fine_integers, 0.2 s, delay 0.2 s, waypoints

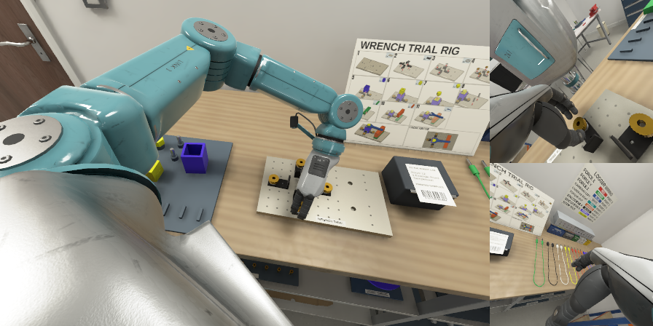R 538 -279 345, 1 1 -100, 100 0 1, 96, tips 15 -12 123, 21 106 124, 4 106 125. L 382 180 53, -5 -2 -100, 88 47 -5, 31, tips 16 -24 124, 24 -70 125, 7 -71 126. Base. Head 50 50. Camera 105 59 519, 42 49 -76, 76 -65 0
53764,-27903,34520,-22234,-22181,-145,9600,1504,-1203,12307,2119,10565,12424,408,10634,12532,38196,17984,5296,-15986,-26669,609,3128,1555,-2414,12388,2390,-7009,12522,682,-7074,12550,0,0,0,8682,8667

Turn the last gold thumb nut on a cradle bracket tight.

53680,-27860,34454,-22204,-22224,-82,9600,1500,-1198,12309,2123,10560,12426,403,10630,12534,38067,17959,5287,-2618,-31217,728,3116,1581,-2381,12389,2482,-6983,12519,682,-7031,12550,0,-19,0,8661,8662
